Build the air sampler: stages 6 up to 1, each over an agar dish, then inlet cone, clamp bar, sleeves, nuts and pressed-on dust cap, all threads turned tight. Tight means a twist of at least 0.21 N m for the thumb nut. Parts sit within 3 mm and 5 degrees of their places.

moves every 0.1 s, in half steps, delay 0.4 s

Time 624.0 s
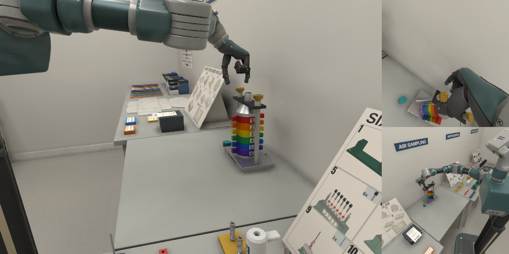C518 R537530474503599485598500522035t515512624i515581625m506543575r490540566l479539560e497487393

R481616494490500496500e480548525
R481606497490500496500
R484590497491500498500
R487568497494502498500
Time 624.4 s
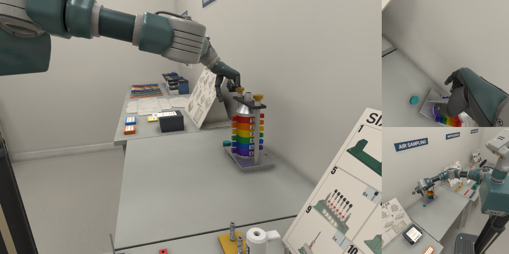C518 R533551483505597476598501522035t515512624i515581625m506543575r490540566l479539560e494496406

R493546496496502499500
R496526499
hold
hold
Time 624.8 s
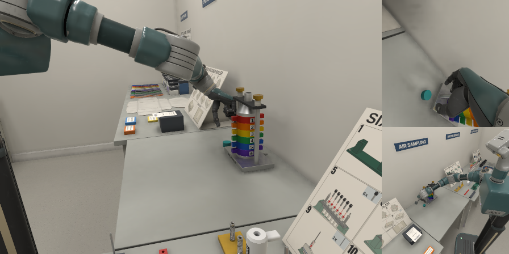C518 R529573481507595468598500522035t515512624i515581625m506543575r490540566l479539560e490505411

hold
hold
hold
hold
